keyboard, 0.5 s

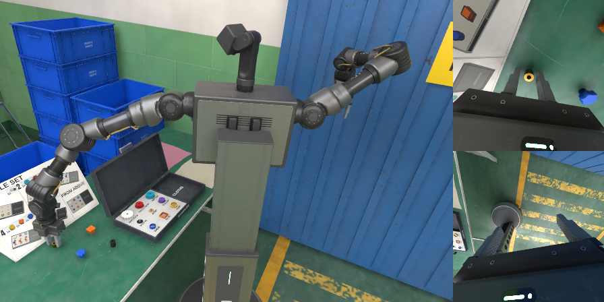R 576 545 1387, 0 100 0, 100 0 2, 110. L -649 1024 911, 0 100 0, 98 0 -20, 33. Base. Camera 1845, 4 50 87, 100 -8 0

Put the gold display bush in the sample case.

L> d1 x33
